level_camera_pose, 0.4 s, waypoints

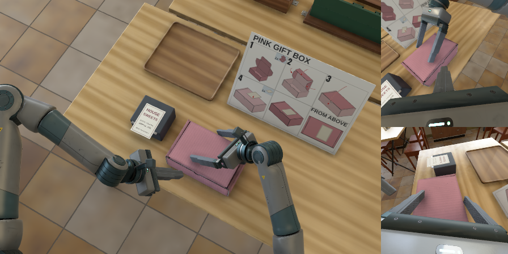R 22 1394 536, -65 67 37, 65 22 73, 128. L -73 1350 421, 65 74 18, 26 0 -97, 0. Base. Camera 1486, -2 92 40, 100 3 0
R506849384435567537565522573128 L482837355565574518526500403000 B500500500

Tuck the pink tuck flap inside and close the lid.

R506851383435567537559513580128 L480836355565574517526500403000
